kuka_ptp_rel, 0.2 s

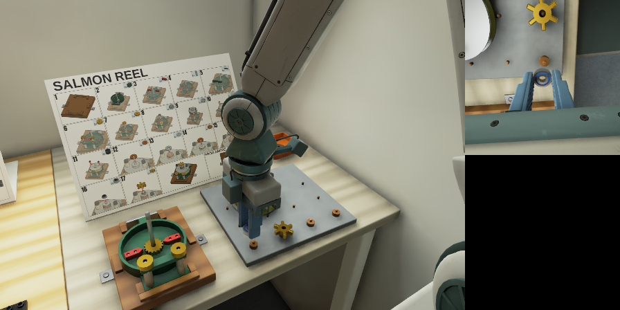R joints 22 27 29 134 -31 26 -56, 414 22 847, -1 0 -100, -100 1 1, 23. Torso joints 498. Base. Camera 53 256 1268, 74 -41 -53, -49 -87 -1

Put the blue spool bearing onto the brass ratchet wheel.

PTP_REL {A1 -0.84, A2 -2.19, A3 3.96, A4 -3.50, A5 4.48, A6 5.75, A7 -0.26}
GRIP(12.8)
